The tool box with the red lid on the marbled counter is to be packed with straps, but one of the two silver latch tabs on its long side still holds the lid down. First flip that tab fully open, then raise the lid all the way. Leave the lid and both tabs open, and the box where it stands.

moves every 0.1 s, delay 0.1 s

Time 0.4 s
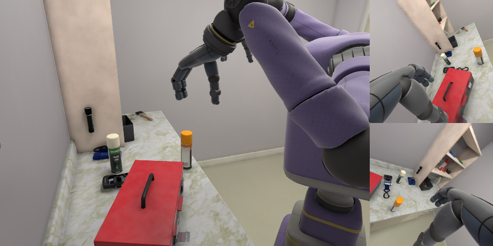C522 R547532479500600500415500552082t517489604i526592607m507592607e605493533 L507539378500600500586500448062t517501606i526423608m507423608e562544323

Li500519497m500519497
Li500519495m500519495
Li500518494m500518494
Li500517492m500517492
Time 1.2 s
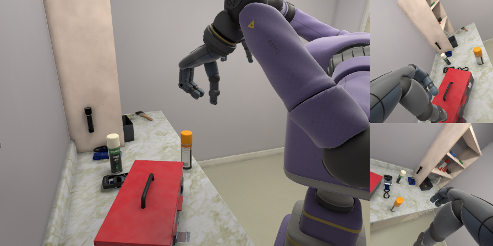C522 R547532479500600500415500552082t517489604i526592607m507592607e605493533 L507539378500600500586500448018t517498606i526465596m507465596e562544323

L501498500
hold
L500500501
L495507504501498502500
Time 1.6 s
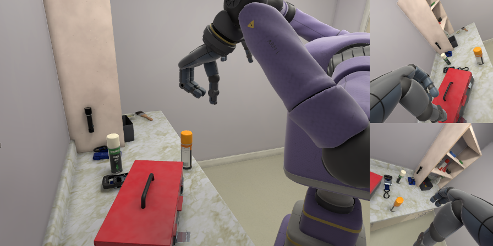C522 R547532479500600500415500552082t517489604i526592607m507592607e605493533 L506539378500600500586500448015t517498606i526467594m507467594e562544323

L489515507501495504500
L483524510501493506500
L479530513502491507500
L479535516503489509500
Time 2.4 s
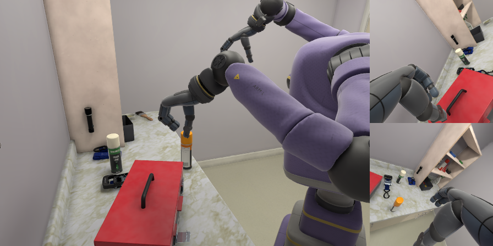C522 R547532479500600500415500552082t517489604i526592607m507592607e605493533 L491565389478598501594522473015t517498606i526467594m507467594e565550323

L505534520502490514500
L509526517502492513500
L512521513502493511500e491496504
L514519512501494510500e493507506
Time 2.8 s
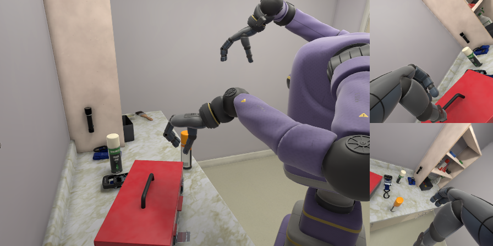C522 R547532479500600500415500552082t517489604i526592607m507592607e605493533 L493579397460591499591540486015t517498606i526467594m507467594e564550324

L517522513501494512500e504537513
R502499501 L523526517502494515500
L527528519502495517500
L527528518502497518500e534556522
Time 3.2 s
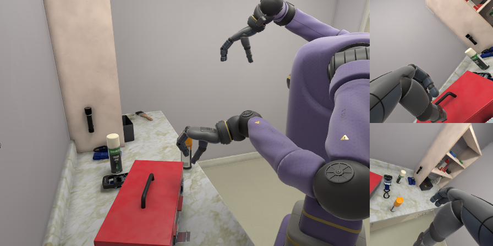C522 R547532479500600500415500552082t517489604i526592607m507592607e605492533 L500590403443582497582557495015t517498606i526467594m507467594e566563329

L522528517502499518500
L517529515502501518500
L509529513503502517500
R501499500 L501528511503504515500
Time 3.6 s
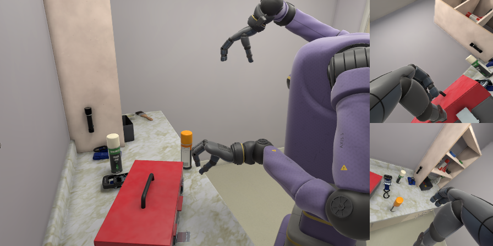C522 R547532479500600500415500552082t517489604i526592607m507592607e605493533 L508603410424565498565576497015t517498606i526467594m507467594e579583337

L495523509502505512500e501510512
L493518506502504509500e496506510
L495510504502502505500
L499502501501501502500
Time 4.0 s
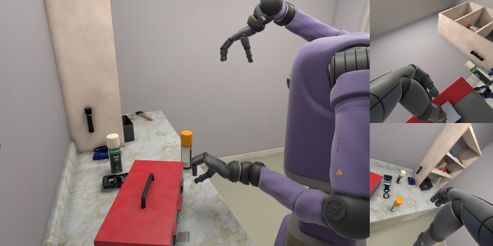C522 R547532479500600500415500552082t517489604i526592607m507592607e605493533 L505613414414552505551586497015t517498606i526467594m507467594e582588343

hold
hold
hold
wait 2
L502497500
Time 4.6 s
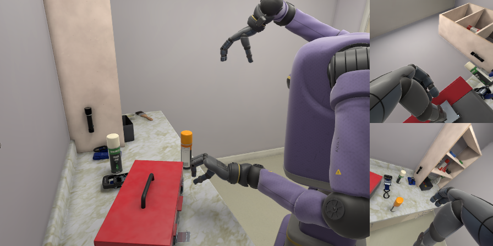C522 R547532479500600500415500552082t517489604i526592607m507592607e605493533 L505613414414551506551586497015t517498606i526467594m507467594e582588343

hold
L501497500
hold
hold
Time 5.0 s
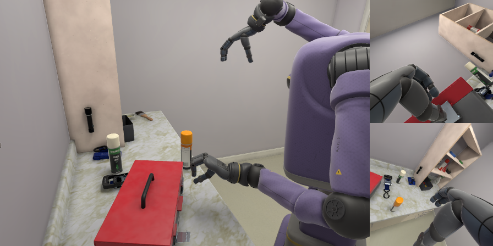C522 R547532479500600500415500552082t517489604i526592607m507592607e605493533 L505612414414551506551586497015t517498606i526467594m507467594e582588343

L492503500500500498500
L483507499500500497500
L482507500
L486504501500500499500
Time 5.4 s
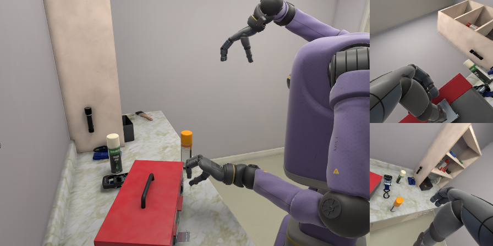C522 R547532479500600500415500552082t517489604i526592607m507592607e605493533 L500615413416553506553585497015t517498606i526467594m507467594e580588344

L492504501
L496505501
L499508501t500501499
L500510500500500501500t499504499m500501500
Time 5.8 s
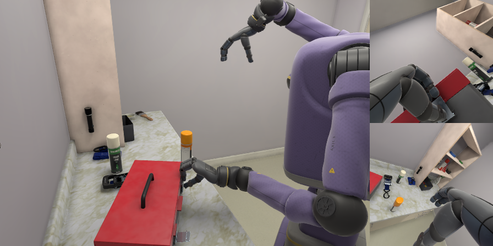C522 R547532479500600500415500552082t517489604i526592607m507592607e605493533 L497617414416554506554584497015t517498606i526468594m507468594e578589346

L503508499500500507500t500501499i500499501
L505507499500500512500i500499502m500502500
L505507499501500513500t500498500i500501501m500504499
L505506499501500512500i500502500m500507497
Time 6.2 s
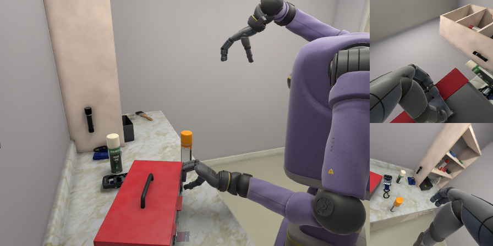C522 R547532479500600500415500552082t517489604i526592607m507592607e605493533 L498618414410542506542591497018t517499605i526465595m507465595e579591348

L505506499501500510500i500504498m500509495
L505506499501500509500i500507496m500511493
L505505499500500507500t503501500i500508493m500512490
L505505499500500506500t504501500i500510490m500513487
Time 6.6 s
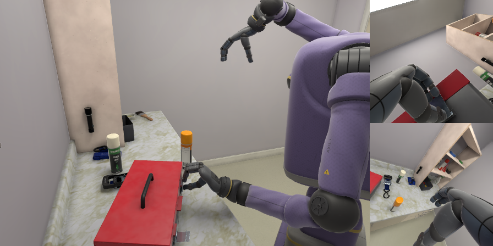C522 R547532479500600500415500552082t517489604i526592607m507592607e605493533 L499618414404527506527596499018t517499605i526465597m507465597e579594352

Lt504499501i500509490
Lt504497501i500507491m500511487
Lt504495501i500501496m500506492
Lt497499500i500492506m500498502
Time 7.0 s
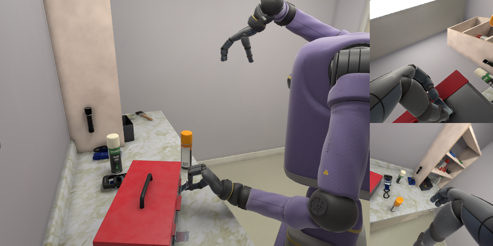C522 R547532479500600500415500552082t517489604i526592607m507592607e605493533 L500619414403524506524597498007t521499606i526476585m507476585e580594353

Lt492502499i500487512m500490511
L501499500500500500500t488502499i500487512m500487512
L506499501500499494500t494502499i500490509m500492508
L510500501499498488500t501499500i500499502m500500501
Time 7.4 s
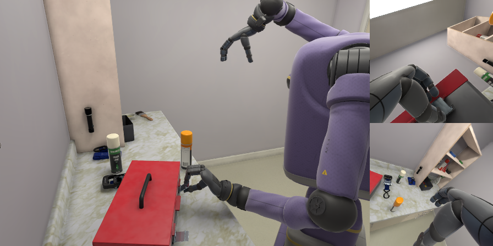C522 R547532479500600500415500552082t517489604i526592607m507592607e605493533 L500619413403525506525597498020t512500605i526464596m507464596e580594353

L508499500499498491500t505499500i500503498m500504497
Li500504497
Lm500503498
hold
L502499501500500499500
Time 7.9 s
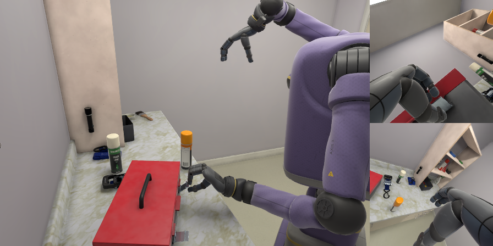C522 R547532479500600500415500552082t517489604i526592607m507592607e605493533 L502620414407535504535594498016t516498605i526467594m507467594e582594351

L501503501500500494500
L500508501500500489500
L499509500499500487500
L499510500499500487500m500501499
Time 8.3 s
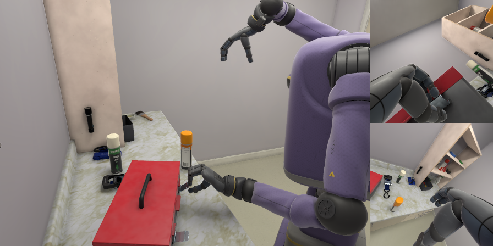C522 R547532479500600500415500552082t517489604i526592607m507592607e605493533 L502622414410543504543590499016t517499605i526467594m507467594e583594350

L500507500499500492500
L501504500i500498501m500501499
L502500498500500501500i500498502m500501500
L503496494500500503500i500497502m500502500
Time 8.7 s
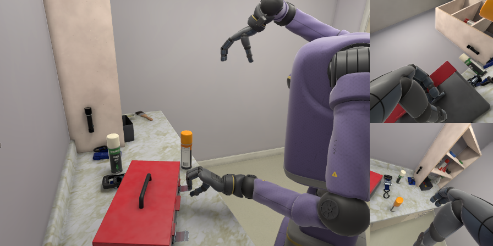C522 R547532479500600500415500552082t517489604i526592607m507592607e605493533 L502625414416554503554584498015t517499605i526468593m507468593e583593349

L506492481500500508500i500498502
L508490471501500513500m500503499e500488483
L507492479501500510500i500499500m500502499
L503496493i500500499m500501499
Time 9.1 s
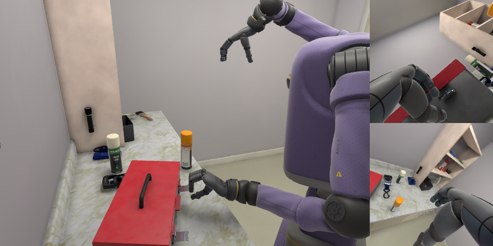C522 R547532479500600500415500552082t517489604i526592607m507592607e605493533 L504623407411545503545589498016t517499605i526467595m507467595e584590344

L501498500
hold
L501498498t500490500i500483510m500484510
L501499490500500504500t500484501i500475513m500475513
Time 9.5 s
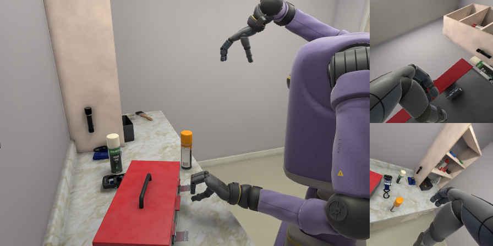C522 R547532479500600500415500552082t517489604i526592607m507592607e605493533 L504622405409542504541591498015t517499605i526468594m507468594e584589343

L500500480500500507500t500483500i500479510m500479510
L500501475501500509500t500492500i500490504
L500501473501500510500t500491500i500496501
L500501477500499508500t500494500
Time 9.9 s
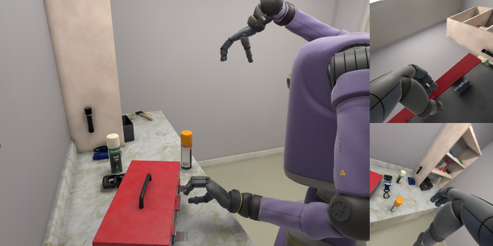C522 R547532479500600500415500552082t517489604i526592607m507592607e605493533 L504622397406534504534594499023t517483606i526444606m507444606e584588341

L500500482500499506500i500499500
L497499490500500504500
L494499497
L492499501
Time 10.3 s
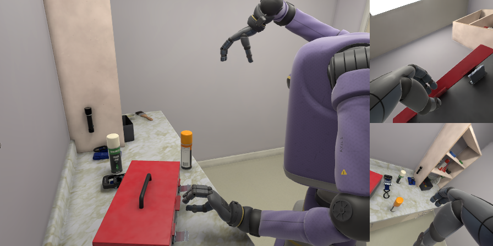C522 R547532479500600500415500552082t517489604i526592607m507592607e605493533 L503623389403525504525597499018t517477606i526443607m507443607e583587340

L493498501
L495498501
L497499501
L499499501
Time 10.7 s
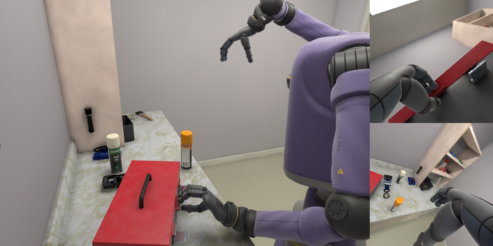C522 R547532479500600500415500552082t517489604i526592607m507592607e605493533 L499623389403524504524597499018t517477606i526443607m507443607e582587341

L500498500
L501498500
hold
hold
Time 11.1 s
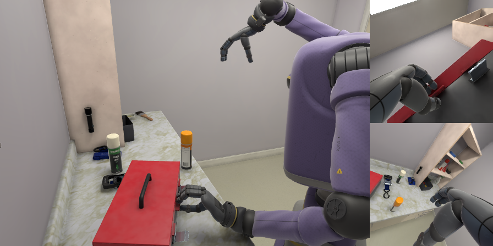C522 R547532479500600500415500552082t517489604i526592607m507592607e605493533 L499623389403524504524597499018t517477606i526443607m507443607e581587342

hold
hold
L502499501
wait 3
L500498500t500494500i500505500m500505500
L499498500
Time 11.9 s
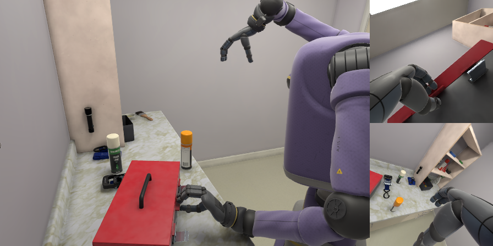C522 R547532479500600500415500552082t517489604i526592607m507592607e605493533 L499623390403524504524597499018t517477606i526443607m507443607e581587342

L498498500t500494500i500505500m500505500
L499497501t500495500i500505500m500505500
L499493500500500498500t500495500i500505500m500503500
L499487500500500495500t500495500i500505500m500499500
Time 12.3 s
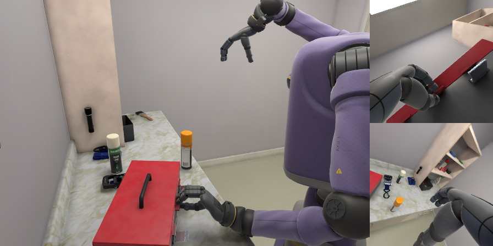C522 R547532479500600500415500552082t517489604i526592607m507592607e605493533 L498622390403525504525597499004t517470606i526450606m507450606e581587342

L498478500499500492500t500499499i500505500
L496469500499500489500t501490497i500504498m500502499
L492462500499500485500t502478491i500512494m500507497
L488458500499500483500t504467483i500519489m500511495e482462476
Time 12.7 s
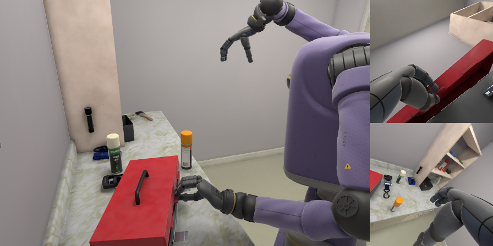C522 R547532479500600500415500552082t517489604i526592607m507592607e605493533 L496613389408539503539592499001t517469606i526452606m507452606e580580335

L484459501499500482500t504466481i500521487m500511494e476458480
L481460501499500482500m500511494e471455485
L478463502499500482500
L475466502499500482500
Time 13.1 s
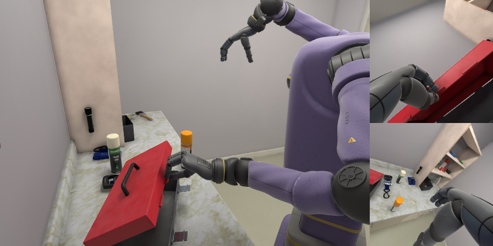C522 R547532479500600500415500552082t517489604i526592607m507592607e605493533 L489597390421562502562579498000t517467605i526453606m507453606e571562325

L471468502499500481500
L469472502499500482500
L470477501499500484500
L473482500500499486500
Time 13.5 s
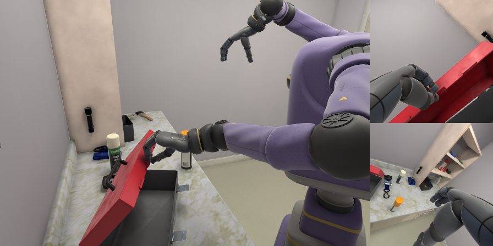C522 R547532479500600500415500552082t517489604i526592607m507592607e605493533 L476584391440580502580560496000t517467605i526453606m507453606e558542325

L475485500500499487500
L472488500500500487500
L470489501499500486500e485533522
L468492502499500486500e480538532
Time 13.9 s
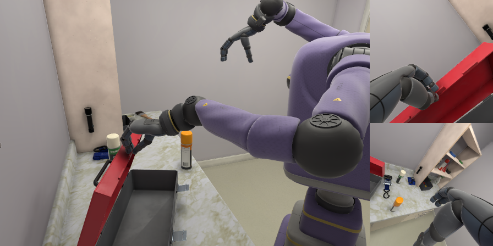C522 R547532479500600500415500552082t517489604i526592607m507592607e605493533 L464578391457590501590543497000t517466605i526453606m507453606e553544329

L464494502499500485500e474534542
L463497503499501484500e469526550
L464500503499501484500e468513552
L469503504499501486500t504470483i500522485m500513493
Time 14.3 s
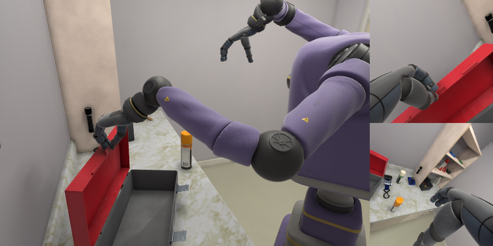C522 R547532479500600500415500552082t517489604i526592607m507592607e605493533 L449576391480598501598520497000t517465605i526452606m507452606e542557345

L475504503499500489500
L482505503499500492500
L488504502499500494500
L494503502499500497500
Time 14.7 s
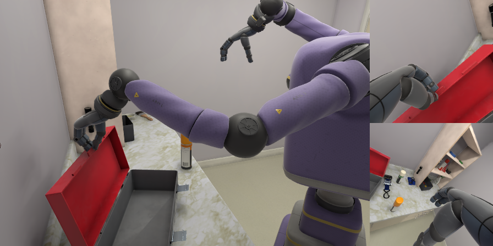C522 R547532479500600500415500552082t517489604i526592607m507592607e605492533 L438578391496600501600504496000t517465605i526452606m507452606e532555362

L499502501499500499500
hold
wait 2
Lt502481492i500515492m500509496
Lt500497499i500503499m500501499
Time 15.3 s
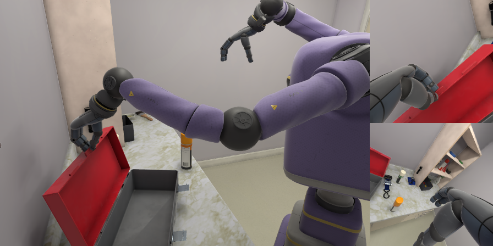C522 R547532479500600500415500552082t517489604i526592607m507592607e605492533 L437578392498600500600502496000t517465605i526452606m507452606e529553366

Lt500502500i500498500m500498500
Lt500503500i500496500m500496500
Lt500508500i500493500m500493500
Lt500519500i500484499m500484499
Lt500518500i500487500m500487500
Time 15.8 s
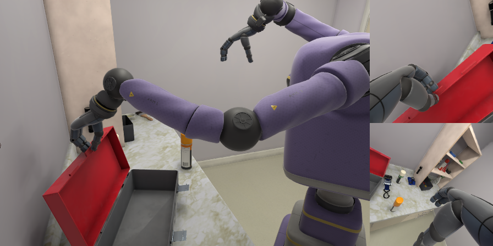C522 R547532479500600500415500552082t517489604i526592607m507592607e605493533 L437579392498600500600502496007t516470605i526447607m507447607e530553366

Lt500511500m500492500
Lt500503500i500498500
L501498500
L501495500
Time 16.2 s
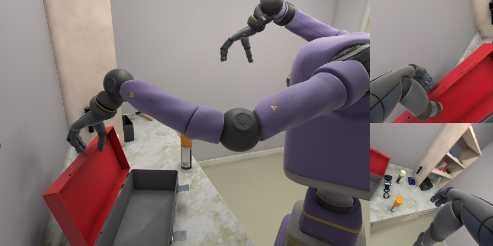C522 R547532479500600500415500552082t517489604i526592607m507592607e605492533 L437579392498600500600502496035t516486605i526435607m507435607e530554365

L500489500
L501481500
L506475500
L515471500
